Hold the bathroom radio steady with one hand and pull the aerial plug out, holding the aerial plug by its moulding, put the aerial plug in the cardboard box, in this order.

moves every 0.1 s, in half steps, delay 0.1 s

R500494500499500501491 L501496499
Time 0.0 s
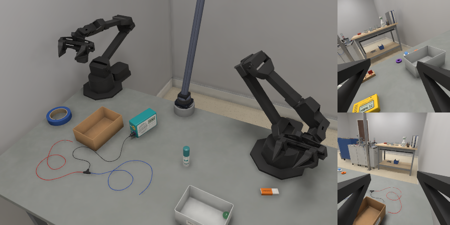C541 R392644508481508402402492518066 L580673388425513435441533574066

R507498493500496503500 L492496500500502500500
R520506483503488506487 L476498504504504499500
R532520467506478511500 L451502510507510496500
R542536455510468516500 L426506517510514496500
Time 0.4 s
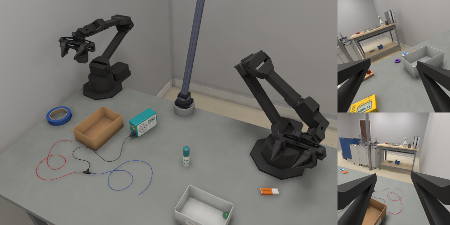C541 R393644508483508402402491516049 L579673388425514436442532575066

R548544449514460517492 L408510524513518496500
R549546448516456516500 L398510531516518496500
R551542449516454513491 L394508538517520497500
R549540453514454514500 L394508547517520497500
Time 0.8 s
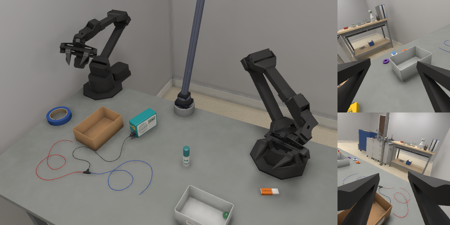C541 R401650500504515401403477493036 L565676392420522444450526582066

R548536455513454516500 L397508552517520497500
R545530458511456517500 L400508555517518494500
R542528460513456518500 L401506559516516493500
R542526463513454518500 L402500561517514491500
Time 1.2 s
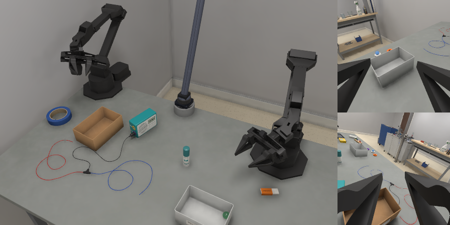C541 R409658493525524406410469468032 L550679399416530455458517589066

R540520466511458517500 L408496558516510493500
R533512473508464514500 L428496550510508493500
R524506479506472511500 L445498541507506493500
R520502483504478510500 L458498534507504493500
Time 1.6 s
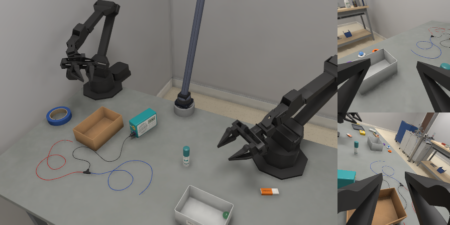C541 R414662489541532415421465449032 L538679407415536461462512592066

R517500483503480508500 L462494530507502493500
R520502480504480510500 L460490531507500493500
R527508476506472514500 L443492545511498492500
R535514470509464517500 L425494561516496490500
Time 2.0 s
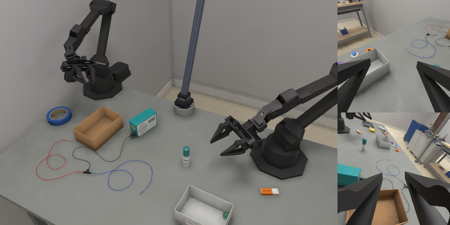C541 R417664487549538422430463439032 L532680412417542463464510593066

R541520467510456521500 L408496578516494487500
R542522466510452521500 L401496591514492486500
R540522466511452523500 L400496598514488486500
R540522466513452521500 L401496602513488484500
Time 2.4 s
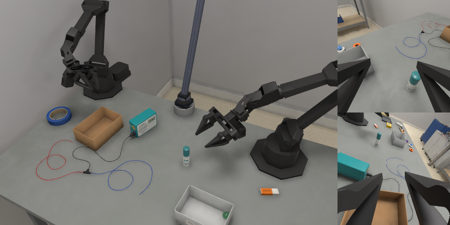C541 R423668482560549437450461423032 L519680423422551464461505592066

R541522465513452521500 L403498601513486484500
R538520467510454521500 L421498582510488490500
R528512475507468516500 L449498554
L473494527504496499500
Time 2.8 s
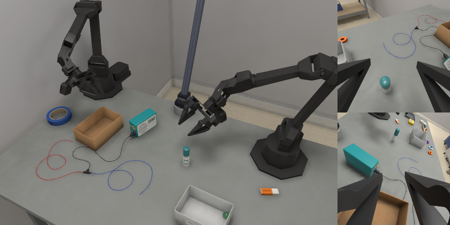C541 R428673478567560457475464410032 L506681437429559462455503589066

R508496492500492503500 L486492511
hold
hold
R511502492503492503500 L479492510504500499500
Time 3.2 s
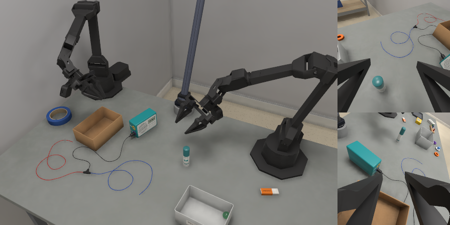C541 R430674477568563461480465409032 L505681439430560462454502589066

R520514486508484506500 L465494518511500494500
R530526482516476510500 L443498531518498490500
R537534480521468513500 L427502542525496486500
R538538479525464514500 L414504555530494484500
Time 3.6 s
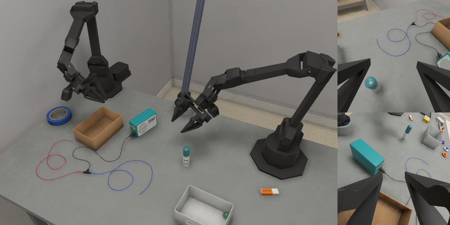C541 R432677475568566468486468406032 L501682441432564464454500589066

R535540479527460516500 L408506561531492483500
R533538482528460517500 L407506565531490480500
R531538483528460517500 L407508568531488480500
R530536484528460517500 L410512571528488480500
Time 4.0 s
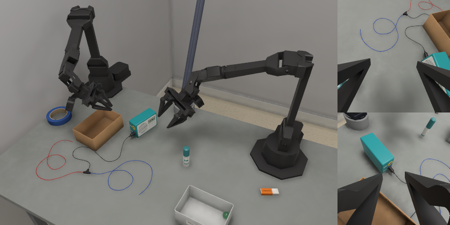C541 R437685473566575495510485402032 L487684452442577474450491586066

R527534484528460517500 L411516572528488480500
R524532484528462517500 L412520574527488482500
R524532484530462516500 L415520576527490482500
R525534486530462516500 L419522578527490482500
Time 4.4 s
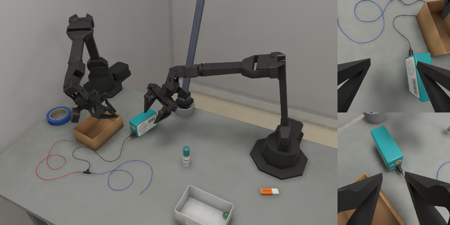C541 R441691471557580521531503405032 L474688462453587483443485580066

R525536489530460516500 L425524578524490482500
R527538490528460517500 L431526572521492484500
R525540489528460517500 L436526564518492487500
R525542491527464516500 L449520551514494492500
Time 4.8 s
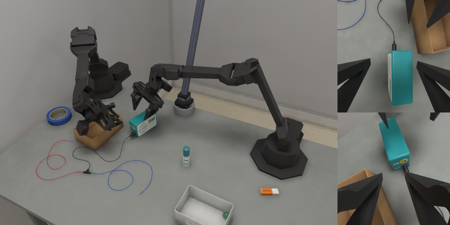C541 R444698469543578545549522416032 L462693473464593491436482575066

R524540493523468514500 L462512538511496494500
R521536496517474511500 L476502524
R517526497514480508500
R511514497
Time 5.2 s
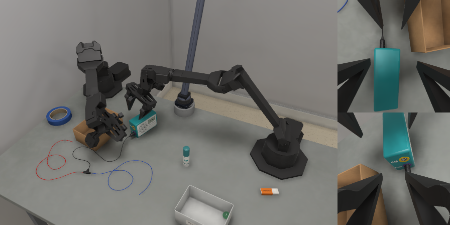C541 R448706468528574561560537429032 L457698479469595495434482573066

hold
hold
R501490496497498500500
hold
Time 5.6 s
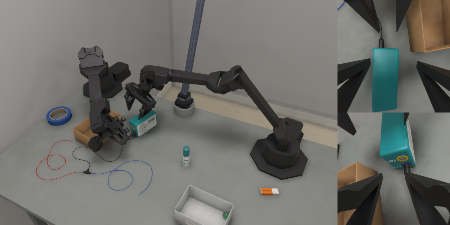C541 R448708468525572565562540432032 L457698479469595496434481573066

R503490497 L497486506501500501500
R507496499497500500500 L503496508501500499500
R511504500499500501500 L508510511500500494500
R516516501499502504500 L516530513499498484500
R518528504499502507500 L518544513497498477500
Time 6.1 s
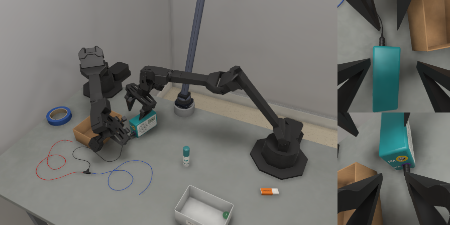C541 R449709469524572565562540432032 L458700479471596495433484573066

R518532507499504507500 L517550511497498475500
R518532510 L511546508496498476491
R516526507499502504500 L506538508499500482500
R511520506499502504500 L501526507499500487500
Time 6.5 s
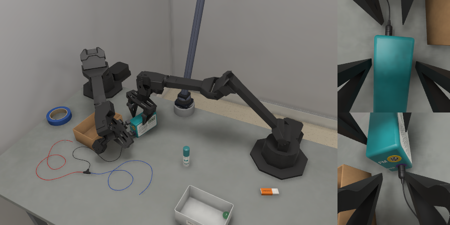C541 R451714470523573565559542431032 L461710480486599492430496572058

L499512507
hold
hold
L496484504501502504460
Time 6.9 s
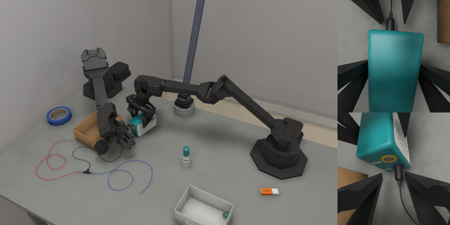C541 R452716470522573564558543431032 L461714480491599492430500572057

R503496500 L496484504501502504460
L496484504501502504460
L496484504501500504490
L496484504501500504490
L496484504501500504490
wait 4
R507504501499500499500 L497488503501500501500
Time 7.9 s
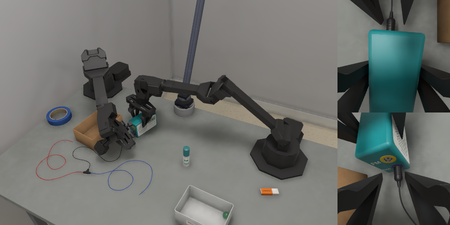C541 R452717470522573564558543431032 L461714481491599492430500572048

R511512506500500497500 L497490503
R516516507499498496500 L500494503
R516516507 L501498504500500500500
R514510506499498496500
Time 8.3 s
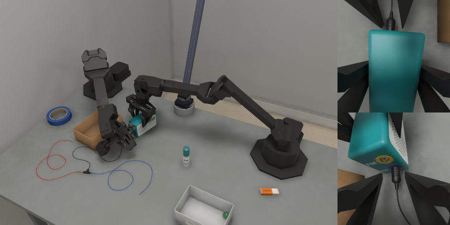C541 R453719471522573565559543431032 L461714481491599492430500572048

hold
R507498501
R506496500499500499468
hold
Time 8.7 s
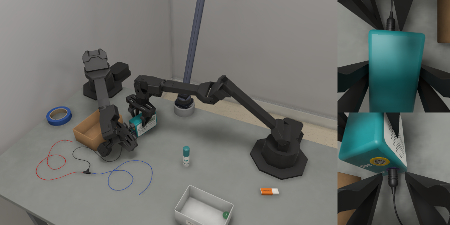C541 R454720471522573565559543432031 L461714481491599492430500572048

hold
hold
R504494499
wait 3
L501500504
L501504504
L500506503
L500508503
L500510503
hold
hold
R493488490496502501500
R483484483493504501500
R473484476492504503500 L500508503
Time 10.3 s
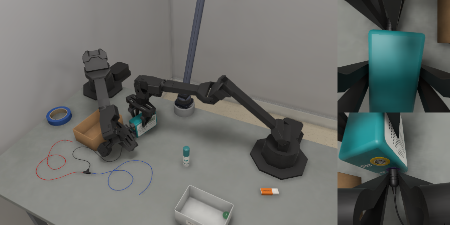C541 R454720472522573565559543432011 L461714480491599491430500571048

R466484472 L501508504501502499500
R459484468489506503500
R455484466
R450486465489506503500 L508508511
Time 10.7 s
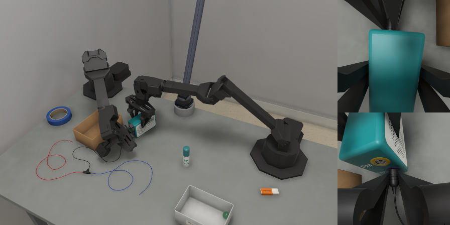C541 R453720471522574564559542431011 L460714479490599491431499572048

R445486462487506501500 L510510513
L511512514
hold
L510514513
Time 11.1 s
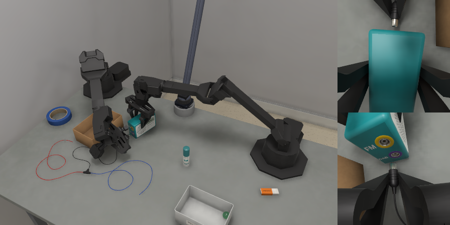C541 R447721467523575562557541429011 L460714479490599491431499572048

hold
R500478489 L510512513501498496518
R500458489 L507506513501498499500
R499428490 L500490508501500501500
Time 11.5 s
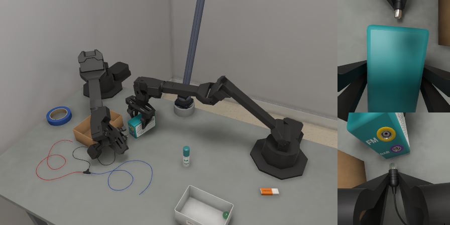C541 R446721467523576561556541428011 L461716480491599492430500572058

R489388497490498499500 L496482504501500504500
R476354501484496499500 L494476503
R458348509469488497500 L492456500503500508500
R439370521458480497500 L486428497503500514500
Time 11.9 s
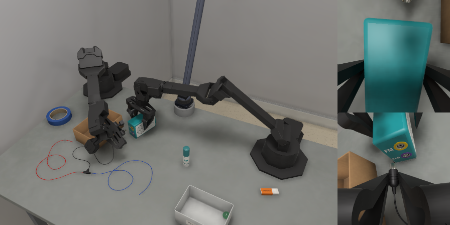C541 R444711468522576561557541429013 L461716480492599492430500572066

R429406531452474497500 L479388490506498528500
R424434534449472497500 L476346482509496542500
R424452537449472497500 L489312472511494557500
R424464540448474499500 L511306463513494561500
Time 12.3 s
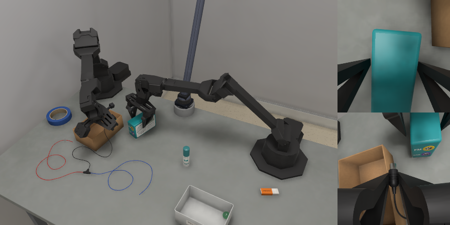C541 R434700472515587547568526431012 L460709479484598493430494571066

R424474540451476499500 L538332459513494558500
R426482537455478500500 L557364458511494554500
R439492530462482499500 L559394463509496542500
R453500521470486499500 L552414470507498533500
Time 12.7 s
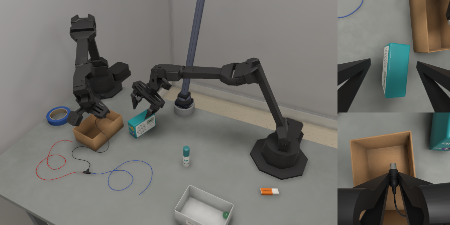C541 R422700479510595529577511438012 L465692474460591497432473568066

R472496511479492499500 L537430480506498523500
R484490504
hold
L503454494
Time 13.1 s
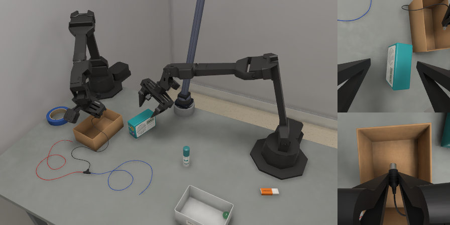C541 R418703481510597523580506441012 L471688471453588498434467567066

hold
R497480497
R496494496490500499500
R494514494487500499500
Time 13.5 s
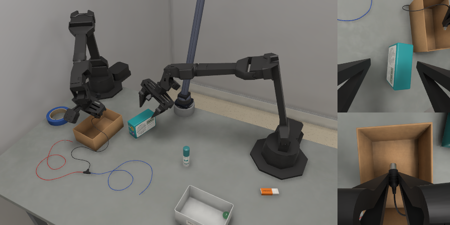C541 R418703481510597523580506441012 L471688471453588498434467567066

R496540493484502496500
R499562493486502494500
R501572493489502494500
R500576494
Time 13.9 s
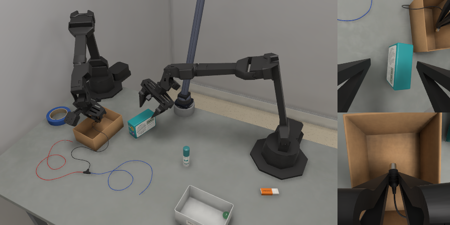C541 R417710481511598517580501440012 L471688471453588498434467567066

R500566494
R499550496499502499514
R497532497
R499516499
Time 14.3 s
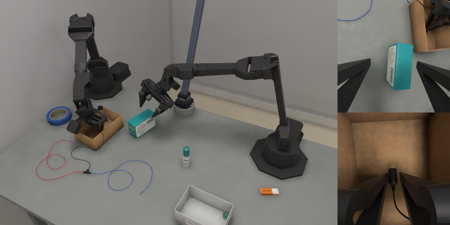C541 R417719480512598515580499440017 L471688471453588498434467567066

hold
hold
hold
hold
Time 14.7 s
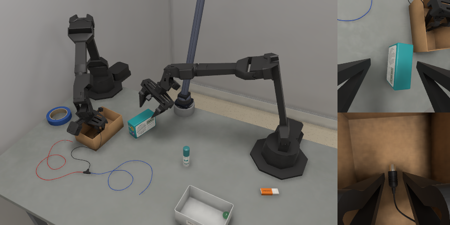C541 R417721480513598515580499439026 L471688471453588498434467567066

hold
hold
hold
R497476497
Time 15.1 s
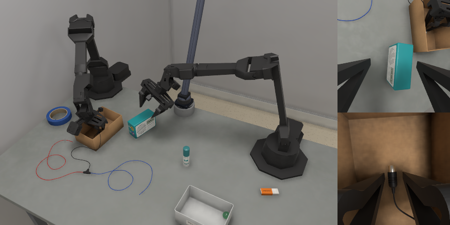C541 R417721480513598515580499439026 L471688471453588498434467567066

R499450496
R499408493
R500368489496500499500
R501340493501500490500
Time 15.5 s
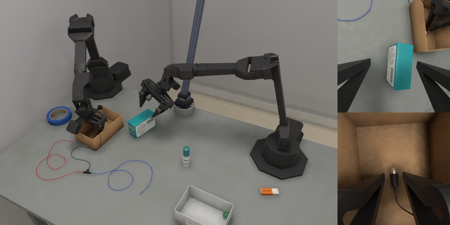C541 R417717481513597519580501440026 L471688471453588498434467567066

R501336504511500483513
R499346524521500476500
R496360538524500473518
R493380547521500476500
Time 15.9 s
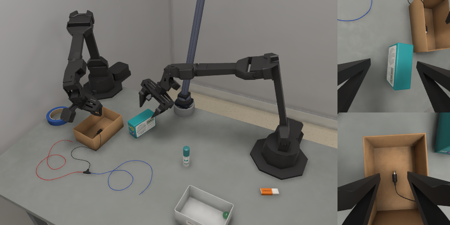C541 R417699482519594527580501440038 L471688471453588498434467567066

R493400544516500482500
R496426533506500489500
R497448517499500493500
hold
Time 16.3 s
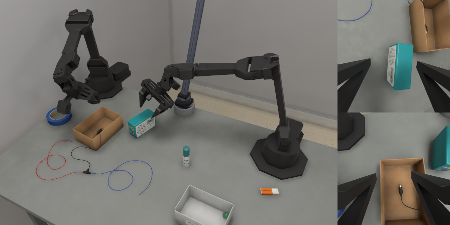C541 R416686489529587540580502440050 L471688471453588498434467567066

hold
hold
hold
hold
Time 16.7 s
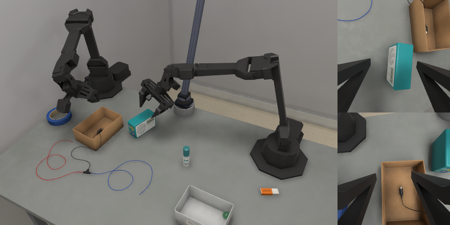C541 R416685490530586541580501440050 L471688471453588498434467567066

hold
hold
hold
hold
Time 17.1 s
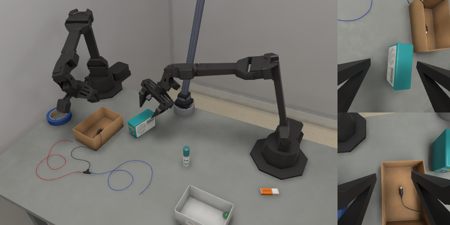C541 R416685490530586541580501440050 L471688471453588498434467567066

hold
hold
hold
hold
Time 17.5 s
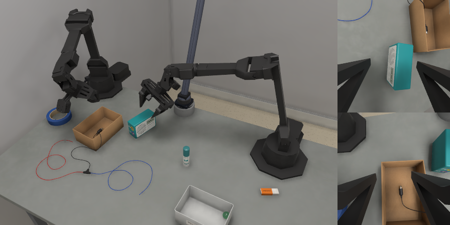C541 R416685490530586541580501440050 L471688471453588498434467567066

hold
hold
hold
hold
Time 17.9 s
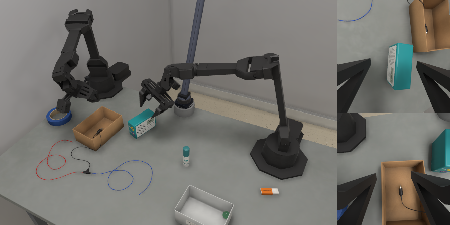C541 R416685490530586541580501440050 L471688471453588498434467567066

hold
hold
hold
hold
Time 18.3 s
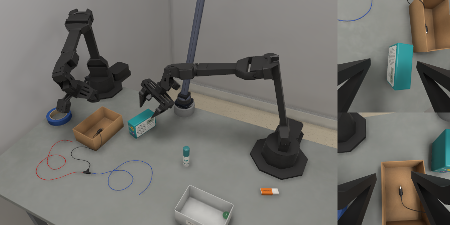C541 R416685490530586541580501440050 L471688471453588498434467567066

hold
hold
hold
hold
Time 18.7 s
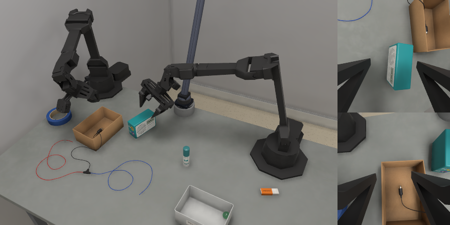C541 R416685490530586541580501440050 L471688471453588498434467567066

hold
hold
hold
hold
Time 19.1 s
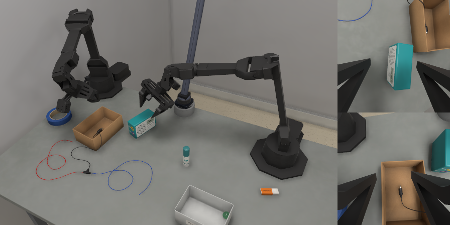C541 R416685490530586541580501440050 L471688471453588498434467567066

done
